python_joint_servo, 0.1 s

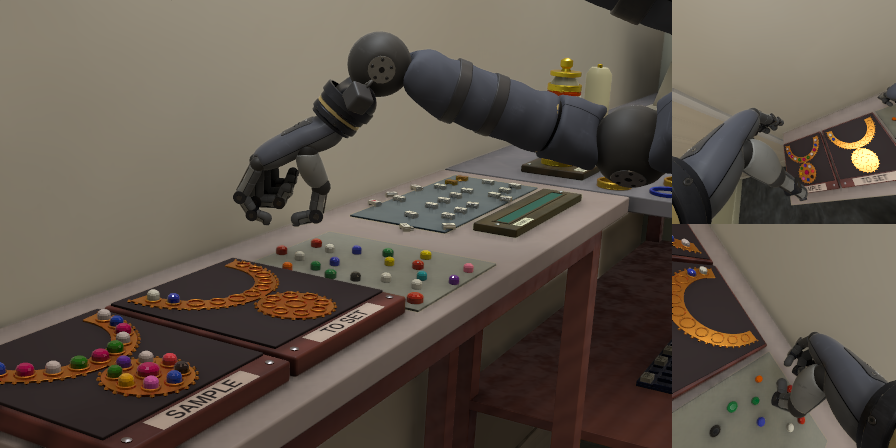R joints 54 37 -38 77 50 -71 7, 682 -279 46, 1 0 -100, 97 25 1, 11, tips 17 28 107, 17 65 108, 7 44 74, -10 41 66, -22 39 59. L joints 108 11 -70 71 67 -99 55, 611 11 365, 0 0 -100, -100 0 0, 96, tips 15 12 123, 21 -106 124, 4 -106 125, -13 -107 122, -28 -104 102. Torso joints 665. Camera 264 829 360, 29 -92 -25, -95 -31 4
right.servo_j([0.948, 0.646, -0.669, 1.346, 0.880, -1.232, 0.124])
right.gripper.move(0.011)
right.move_thumb(0.017, 0.028, 0.107)
right.move_index(0.017, 0.065, 0.108)
right.move_middle(0.007, 0.044, 0.074)
right.move_ring(-0.010, 0.041, 0.066)
right.move_little(-0.022, 0.039, 0.059)
left.servo_j([1.893, 0.185, -1.215, 1.237, 1.170, -1.730, 0.963])
left.gripper.move(0.096)
left.move_thumb(0.015, 0.012, 0.123)
left.move_index(0.021, -0.106, 0.124)
left.move_middle(0.004, -0.106, 0.125)
left.move_ring(-0.013, -0.107, 0.122)
left.move_little(-0.028, -0.104, 0.102)
torso.move(0.665)

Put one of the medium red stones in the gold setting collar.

right.servo_j([0.915, 0.713, -0.629, 1.328, 0.894, -1.212, 0.119])
right.gripper.move(0.012)
right.move_thumb(0.017, 0.028, 0.106)
right.move_index(0.017, 0.066, 0.108)
right.move_middle(0.007, 0.044, 0.073)
right.move_little(-0.021, 0.039, 0.059)
